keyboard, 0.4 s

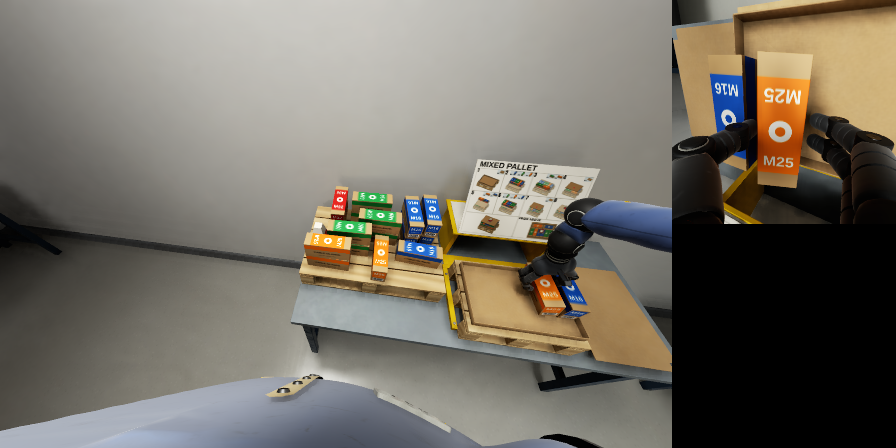R 756 809 394, 34 94 -5, -93 35 14, 65, tips 0 -45 177, 15 43 178, -15 43 178. Base. Camera 995, -1 76 64, 100 1 0

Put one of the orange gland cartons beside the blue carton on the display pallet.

> a65 r33 w20 j2 z74 thumb 0 -34 0 index 0 31 0 middle 0 31 0
